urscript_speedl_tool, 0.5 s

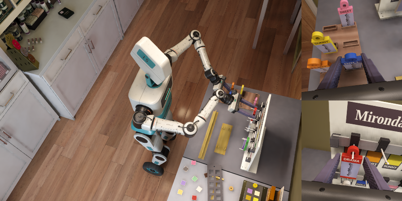R 455 1617 907, 85 41 -33, -36 0 -93, 63. L 367 1812 1178, 59 77 -24, -38 0 -93, 51. Base. Camera 1897, -11 83 54, 99 13 0

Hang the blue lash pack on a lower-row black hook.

speedl(in_tool([0.001, 0.001, -0.070, 0.00, 0.00, 0.00]), a=5) # right
rq_move(130) # right
speedl(in_tool([0.039, 0.007, -0.043, 0.00, 0.00, 0.00]), a=5) # left
rq_move(160) # left
set_base([0.000, 0.000, 0.000])
